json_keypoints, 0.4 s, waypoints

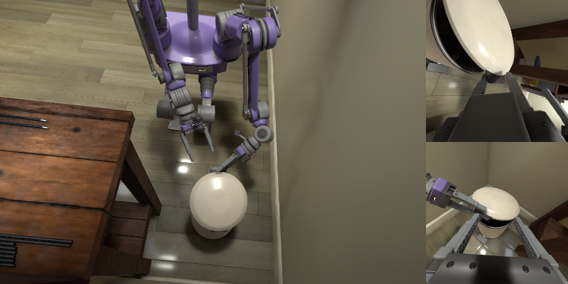R 494 111 544, 64 42 -64, 59 -81 6, 80. L 515 201 450, 47 -65 -59, 37 -46 80, 42. Camera 918 128 1442, -47 2 -88, -8 99 7
{"right": {"points": [416.9, 60.9, 620.7, 464.5, 151.7, 540.8, 523.3, 71.1, 546.7]}, "left": {"points": [458.4, 278.9, 521.3, 526.8, 186.4, 475.1, 503.8, 215.2, 425.1]}}

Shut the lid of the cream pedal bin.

{"right": {"points": [417.1, 61.0, 620.4, 464.7, 151.8, 540.6, 523.5, 71.1, 546.5]}, "left": {"points": [442.1, 279.9, 447.6, 499.1, 179.5, 402.4, 488.0, 214.8, 352.6]}}
